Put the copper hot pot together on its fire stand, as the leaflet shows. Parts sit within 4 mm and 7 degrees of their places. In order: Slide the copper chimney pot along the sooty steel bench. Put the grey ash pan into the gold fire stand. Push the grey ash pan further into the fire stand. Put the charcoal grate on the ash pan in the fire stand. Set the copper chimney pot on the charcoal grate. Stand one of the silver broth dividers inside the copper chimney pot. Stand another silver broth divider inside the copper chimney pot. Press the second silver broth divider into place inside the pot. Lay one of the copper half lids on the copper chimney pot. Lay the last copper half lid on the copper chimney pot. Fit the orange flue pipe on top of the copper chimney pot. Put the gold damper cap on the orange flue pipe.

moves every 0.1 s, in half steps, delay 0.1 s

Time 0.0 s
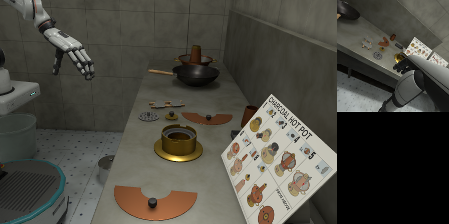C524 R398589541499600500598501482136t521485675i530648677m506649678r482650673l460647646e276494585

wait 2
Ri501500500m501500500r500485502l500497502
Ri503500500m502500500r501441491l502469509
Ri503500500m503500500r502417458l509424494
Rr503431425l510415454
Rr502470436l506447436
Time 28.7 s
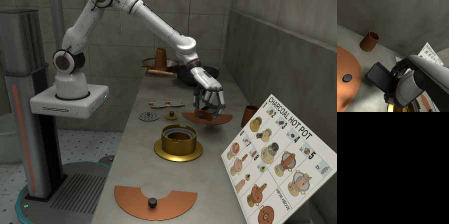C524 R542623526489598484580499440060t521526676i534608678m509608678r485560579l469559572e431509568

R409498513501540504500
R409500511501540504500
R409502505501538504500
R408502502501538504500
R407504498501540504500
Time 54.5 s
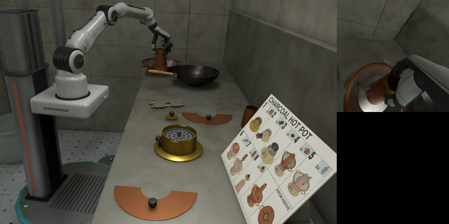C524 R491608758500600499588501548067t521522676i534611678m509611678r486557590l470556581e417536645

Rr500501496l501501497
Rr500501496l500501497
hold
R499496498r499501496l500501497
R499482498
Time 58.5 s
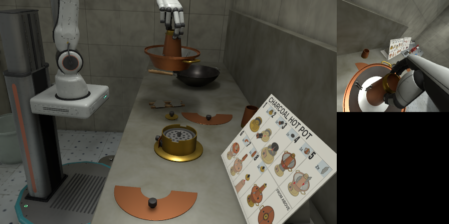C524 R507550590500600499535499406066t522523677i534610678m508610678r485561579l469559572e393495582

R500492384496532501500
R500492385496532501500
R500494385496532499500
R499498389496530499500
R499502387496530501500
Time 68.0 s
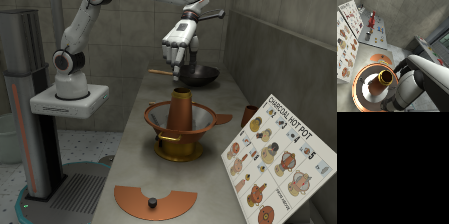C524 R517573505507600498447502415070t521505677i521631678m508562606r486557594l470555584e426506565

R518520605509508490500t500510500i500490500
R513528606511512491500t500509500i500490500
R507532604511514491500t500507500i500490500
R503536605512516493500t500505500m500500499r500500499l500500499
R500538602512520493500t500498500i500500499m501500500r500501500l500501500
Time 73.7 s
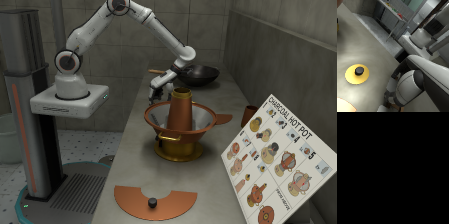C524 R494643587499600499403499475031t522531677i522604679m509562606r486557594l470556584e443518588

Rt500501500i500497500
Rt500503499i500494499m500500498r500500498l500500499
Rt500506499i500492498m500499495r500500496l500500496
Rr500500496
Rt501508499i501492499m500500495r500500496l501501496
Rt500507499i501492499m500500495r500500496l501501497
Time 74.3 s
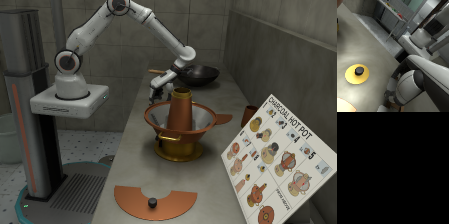C524 R494643587499600499403499475027t521532677i521601678m509561602r486557590l470556581e443518588

Rr500500496l501501497
Rm500500496r500501496l500501497
Rm500500496r500501496l500501497
R498492501
R496476507m500501497r499501498l500501498
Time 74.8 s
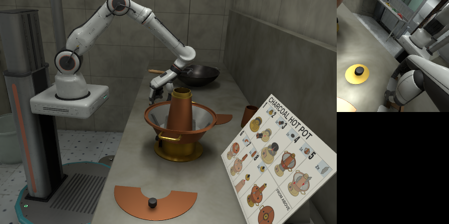C524 R494643587499600500403499475027t521532677i521601678m509561595r486558584l470558576e443518588

R494456515
R492442521m500502498r499502498
R491430524498500499500
R491418524
R491410502494504498500
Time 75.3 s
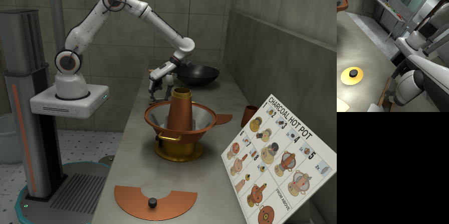C524 R492631591500600499403500475028t521532677i521601678m509563591r486559582l469559574e437513588

R494412465491510495500
R493418438487512494500
R493426423483516495500
R495434417479518494500
R496438413477518493500
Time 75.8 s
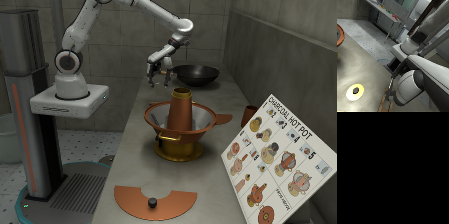C524 R491608581504599490401502483029t521532677i521601678m509563591r485560581l469559574e426505584

R495440411477520493500
R495444409474522495500
R496448405473522494500
R498454406471522494500
R498456406470522496500
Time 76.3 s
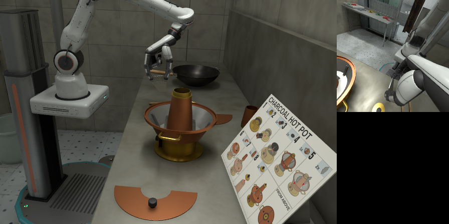C524 R490592557507595468400507500029t521532677i521601678m509563591r485560581l469559574e420502579

R499458404471522498500
R500464398471522498500
R502472399473520499500
R503482395473520499500
R503494397477518500500
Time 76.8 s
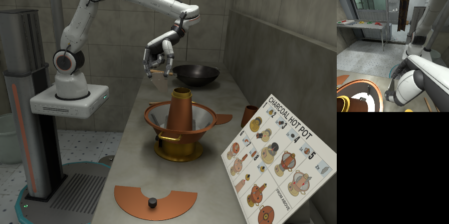C524 R490582529501584446402512518029t521532677i521601678m509563591r485560581l469559574e423503573

R503514403479514500500
R504538420482510499500
R504550449488508499500
R505548474492504500500
R502532492
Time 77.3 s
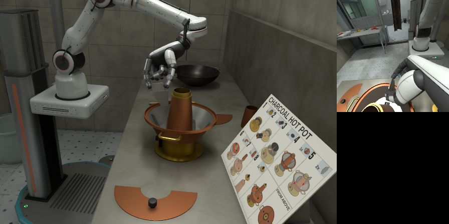C524 R491587506492574433405516529029t521532677i521601678m509563591r485560581l469559574e432510566

hold
hold
hold
hold
R494498484
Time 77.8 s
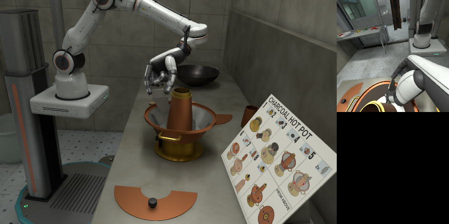C524 R492591505492573432406517528029t521532677i521601678m509563591r485560581l469559574e434511566

R490496468502502501500
R489496466
R493502473499502502500
R498508485
R502512494
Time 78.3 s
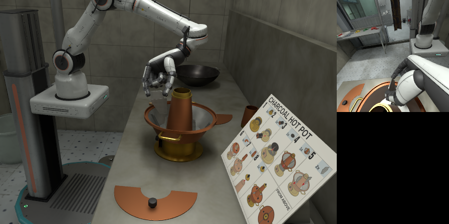C524 R490591499491573433406516529029t521532677i521601678m509563591r485560581l469559574e434511563

R499514502
R498520506
R498524506
R496526505
R497524503502498501500
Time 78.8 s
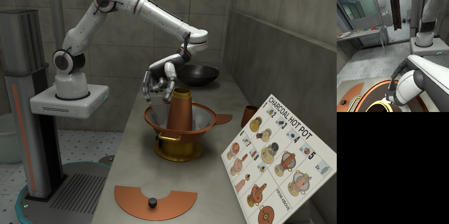C524 R491597499491573432406515530029t521532677i521601678m509563591r485560581l469559574e436513563

R499518502503500503500
R502512501503500505500t502507499
R501508498503500505500
R498504499
hold
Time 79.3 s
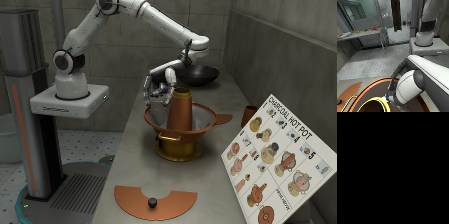C524 R491602499488574433405511530029t522532677i521601678m509563591r485560581l469559574e439516562

hold
R498498501t500506499i500495499
R496498501t500502500i500498500
R496498501t500499500i500501500
R497496503t500499500
R499486512t500498500i500502500
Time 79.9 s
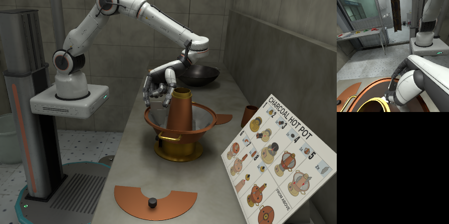C524 R490602499488574434405511530030t522531677i521602679m509563591r485560581l469559574e439515562

R501472525t500498500i500503500
R507464540500498500500t500496500i500503500
R512466553502494501500t500498500i500501500m500499504r500499503l500499502
R521490571508488502500t500497500i500502500m500499508r500498506
R531514588516482503500m500500509r500499505l501496505
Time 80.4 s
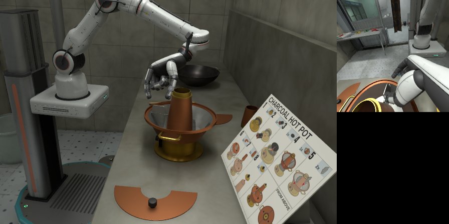C524 R492596507490574434405511527035t521527677i521605678m509563592r486559582l469559574e437513566

R535532594520480504500m500500508l501498505
R534534591522478502500m500499506r500500503l500499503
R534538591527478501500m500499504r500500503l501500502
R532538590530480503500r500500503l501500502
R530542590530482503500r500500503l501500502
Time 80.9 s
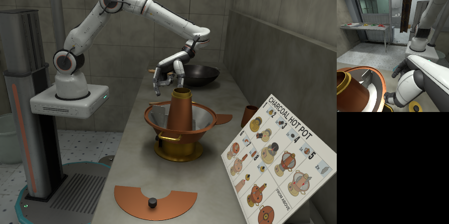C524 R502603532499585447401505511037t522526677i521607678m509561604r486558589l469556580e440514574

R527542587530482503500r500500503l500500503
R524542588531482501500m500500501
R524544590533482501500r500499502
R522546590530482503500l501500501
R520548589529482502500
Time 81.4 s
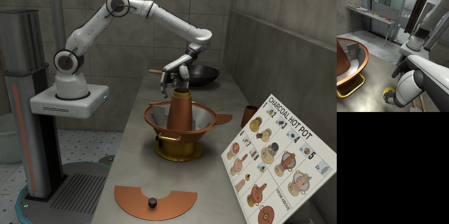C524 R510616558502596472400501495037t522526677i521607678m509561605r486558593l469555584e445519580

R518548589527482501500
R516550588526482503500
R513550583522484504500
R510548572518486503500
R506540552512492501500
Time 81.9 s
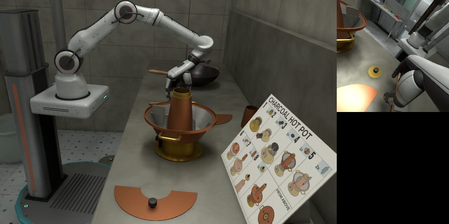C524 R516630584500600495402499479037t522526677i521607678m509561605r486557594l470555585e452527587

R501532532506494500500
R501516513
hold
hold
R499498498502500501500
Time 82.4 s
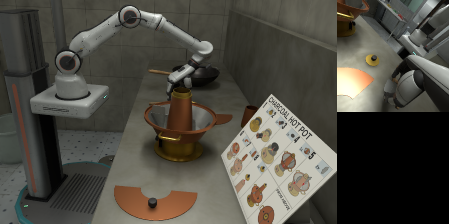C524 R517637593499600499403499475037t522526677i521607678m509561605r486557594l470555585e454531590

hold
hold
R496510499501502498500t500501500i500499500
R494524498501504498500
R494530498
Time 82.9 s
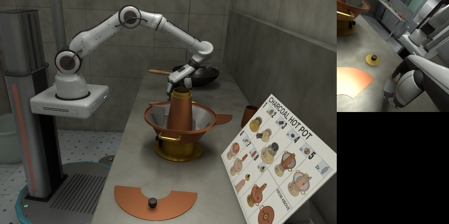C524 R517638593500600500403500475037t522526677i521607678m509561605r486557594l470555585e455531590

R498524499
R498512499
hold
hold
R499500498t499506500i500493500
Rt500506500
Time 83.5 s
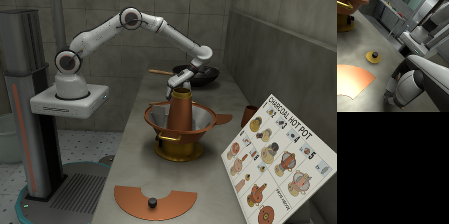C524 R516643593500600500403500476036t522527677i521606678m509561605r486557594l470555585e456533590

Rt500506500
Rt500506499i500492499
Rt500503499i501494499m500500499r500500499l500500499
Rt500506498i501491498m500500496r500500496l500501497
Rm500499495l501500496
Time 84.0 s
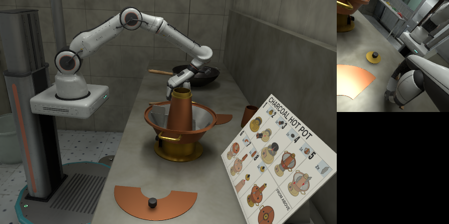C524 R516643593499600500403499476028t521532677i521602678m509561605r486557593l470555584e456533590

Rt501507499m500500495r500500496l501501496
Rm500500495r500500496l501501496
hold
Rm500500496r500501496l500501497
R497490503m500500496r500501496l500501497
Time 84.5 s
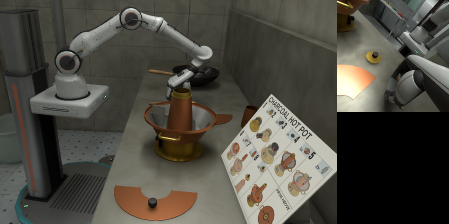C524 R516643593499600500403500476028t521532677i521601678m509561597r486557587l470557578e456533590

R495474509
R494456515m500501497r500501497l500501498
R492442521
R493428523m500502498r499502498
R495418524500496500500
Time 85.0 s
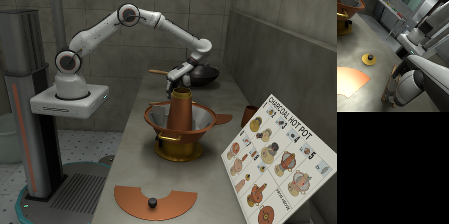C524 R515633597500600500403500476028t521532677i521601678m509562592r486558582l469558574e453529591

R509416505502486501500
R527418479506474502500
R542430456508468502500
R544446448508464502500
R540456447508462502500
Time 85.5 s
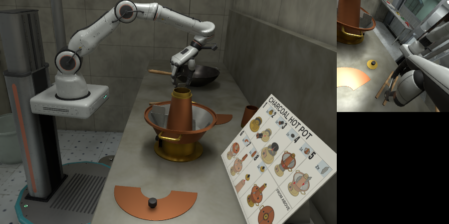C524 R522612593499600505410502457029t522532677i521601678m509563591r485560582l469559574e450526591

R538460448506462502500
R535464450506464502500
R533466449505464504500
R529470450505464504500
R527472451506464502500
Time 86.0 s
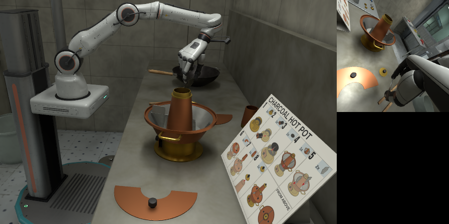C524 R532602580493599512430503429029t522532677i521601678m509563591r485560582l469559574e453529587

R525472451506464502500
R525472451505464504500
R522476452503464505500
R522476454503464503500
R520476454503464503500
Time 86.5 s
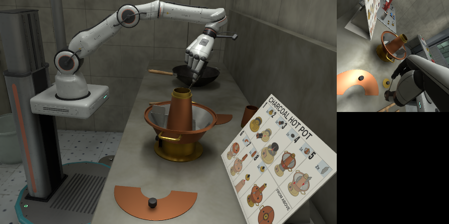C524 R538596568484598514458506409029t522532677i521601678m509563591r485560582l469559574e454530584

R518476453505464506500
R518478451505462506500
R518478453503462505500
R514478452501464504500
R513480454501466504500
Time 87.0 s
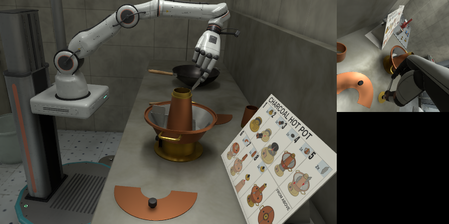C524 R543590555473596511491509401029t522532677i521601678m509563591r485560582l469559574e454530580

R511482453503464505500
R511482453500464506500
R510482451500464506500
R509484453500464506500
R506484450500464506500
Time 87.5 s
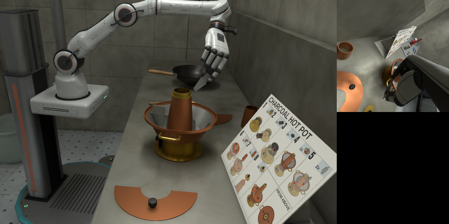C524 R546586542463593502524511404029t522532677i521601678m509563591r485560582l469559574e453528576

R504484451499464504500
R504484451499464504500
R502486449498464506500
R500488448498464506500
R499488446496464505500
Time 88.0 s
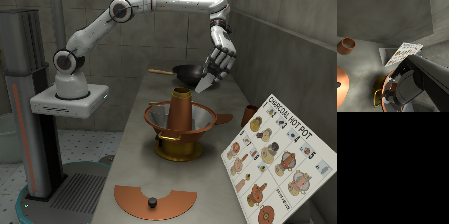C524 R547582527458590488554514417029t522532677i521601678m509563591r485560582l469559574e449524571

R497488445497464503500
R494492442496464505500
R491494439496464505500
R489496438495464503500
R486500433495464503500
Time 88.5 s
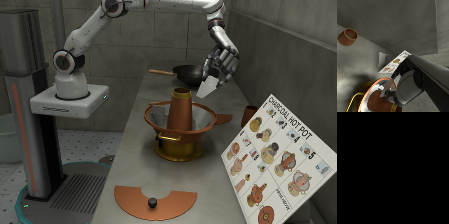C524 R546580510459586471578517440029t522532677i521601678m509563591r485560582l469559574e443518566

R481508430495464503500
R477522429495464503500
R476536439495468503500
R478544454496474501500t499507499
R484542477498484499500
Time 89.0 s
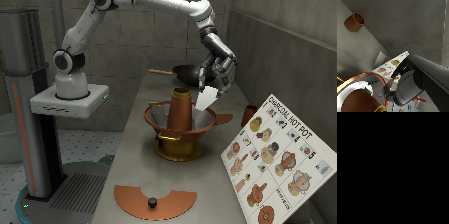C524 R541586492467583455593519467029t522532677i521601678m509563591r485560582l469559574e434512561

R490530493498492499500
hold
hold
hold
hold
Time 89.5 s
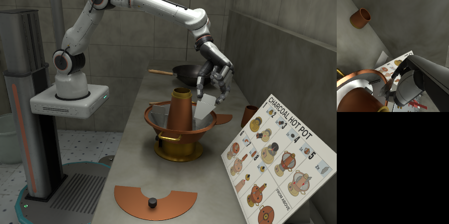C524 R540591490470582452594518472029t521532677i521601678m509563591r485560582l469559574e431510560

R500506515501500498500
R502514528501498498500
R500516529499498498500
R498514520
R497514512
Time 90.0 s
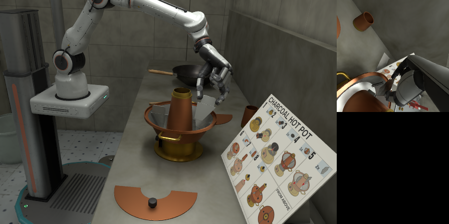C524 R541594494471583451595517473029t521532677i521601678m509563591r485560582l469559574e431509562

R494514505
R493512496
R493510488
R492508479502500501500
R491502474
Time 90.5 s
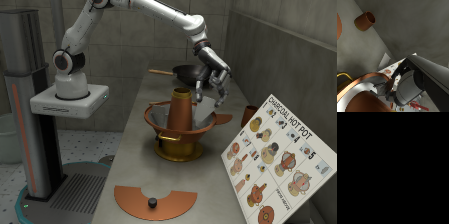C524 R540597494472583451595517473029t520532677i521601678m509563591r485560582l469559574e431509562

R489502474
R489502474t502507499
R491510474
R491520474
R492526479501500498500t505506499
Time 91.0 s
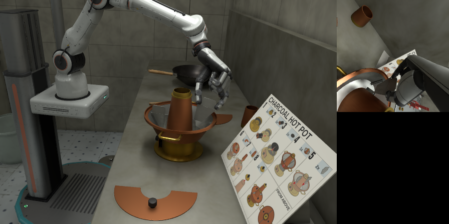C524 R539597488472583452595517473028t517533676i521601678m509563591r485560582l469559574e431510560

R490530485
R488530490499500496500t510506500
R490514497498500493500
R489512503498502493500t503507499
R491512504500502494500
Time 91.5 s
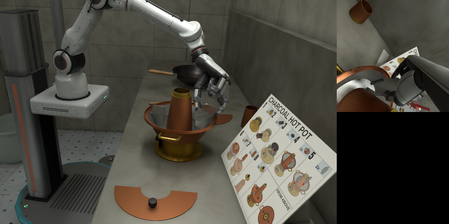C524 R538601485475583451595513473028t523534676i520603678m509563591r485560581l469559574e430510558

Rt498502500
R491506502500500500500
hold
hold
R493506502497502503500
